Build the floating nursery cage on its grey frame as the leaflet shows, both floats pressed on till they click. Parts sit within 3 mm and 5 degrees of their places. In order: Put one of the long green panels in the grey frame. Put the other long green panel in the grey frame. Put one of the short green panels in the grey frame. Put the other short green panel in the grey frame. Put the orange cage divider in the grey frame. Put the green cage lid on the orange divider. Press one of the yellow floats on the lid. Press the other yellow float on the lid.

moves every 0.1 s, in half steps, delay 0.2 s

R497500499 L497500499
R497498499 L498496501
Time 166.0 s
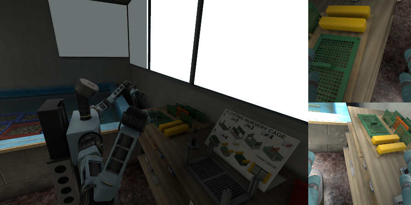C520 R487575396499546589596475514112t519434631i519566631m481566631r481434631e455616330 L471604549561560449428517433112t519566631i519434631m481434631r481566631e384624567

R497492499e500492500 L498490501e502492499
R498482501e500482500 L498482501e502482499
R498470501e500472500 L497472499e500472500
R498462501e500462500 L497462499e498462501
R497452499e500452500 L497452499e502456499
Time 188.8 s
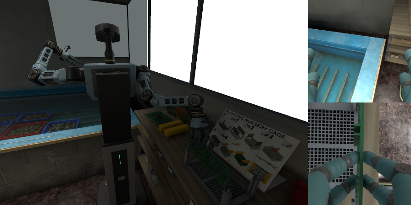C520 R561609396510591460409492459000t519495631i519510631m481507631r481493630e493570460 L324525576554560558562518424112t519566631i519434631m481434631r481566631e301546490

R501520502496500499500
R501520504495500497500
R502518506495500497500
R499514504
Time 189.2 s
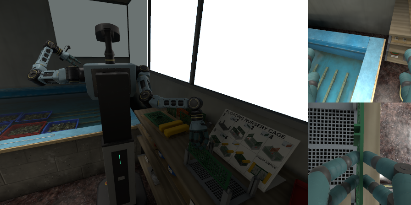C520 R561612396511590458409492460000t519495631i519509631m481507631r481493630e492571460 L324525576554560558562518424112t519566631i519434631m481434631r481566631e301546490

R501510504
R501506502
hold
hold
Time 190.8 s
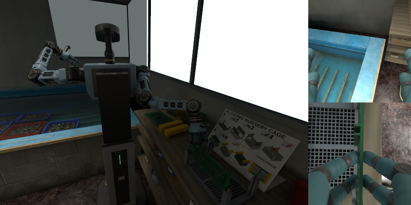C520 R561616397512590457409492460000t519495632i519509631m481507631r481493630e491573461 L324525576554560558562518424112t519566631i519434631m481434631r481566631e301546490

R498568501
R499574503t500511494e507522517
R499572503e509522516
R501562504e510516514
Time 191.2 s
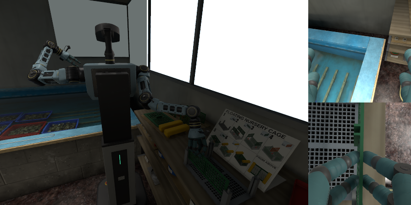C520 R561626396512589457409493460000t519495631i519509631m481507631r481493630e491575463 L324525576555560558562517424112t519566631i519434631m481434631r481566631e301546490

R501550502e506508506
R503532501e503500501
R500518500e499496496
R500508500
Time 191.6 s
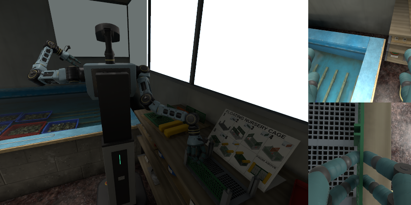C520 R561635397512589457409493460000t519495631i519509631m481507631r481493630e493577464 L324525576554560558562518424112t519566631i519434631m481434631r481566631e301546490

hold
hold
hold
R503500501t500505498i500491497m500492496r500507497
R503496501t499500500i500501500m500499500r500499500
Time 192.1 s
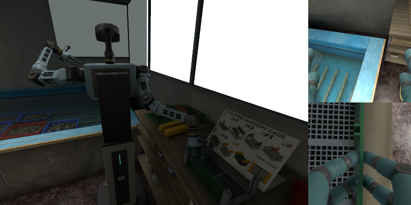C520 R561636396512589457409493460000t519494631i519510631m481508631r481492631e492576464 L324525576555560558562517424112t519566631i519434631m481434631r481566631e301546490

R503486501t500498500i500502500m500502500r500498500
R503472501t500496500i500504500m500504500r500496500
R504454505t500488500i500510500m500511500r500490500
R510440512501500497500t500482500i500515500m500517500r500485500
R523432526503498495500t500487499i500510499m500512500r500488500
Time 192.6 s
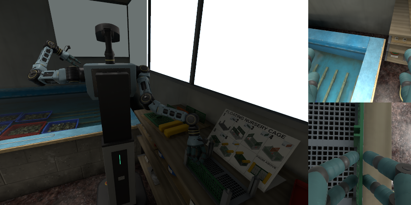C520 R561633397512589457409493460009t518489632i519514631m481512631r481488631e491576463 L324525576554560558562518424112t519566631i519434631m481434631r481566631e301546490

R538432543502498493500t500493499r500493500
R557442564503496491500i500501500e509502503
R572452582505496488500e518508509
R582462596508494485500e524514516
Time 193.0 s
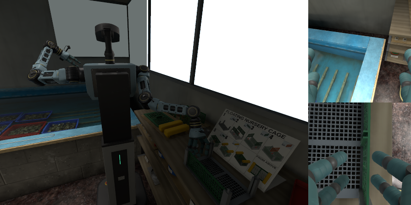C520 R566622402516589458409497459032t518476631i519524631m481524631r481476631e490574462 L324525576554560558562518424112t519566631i519434631m481434631r481566631e301546490

R585468606509494482500e526516517
R587470611511494480500e529518518
R584472614511494480500e527520521
R580474617512492479500e528520523
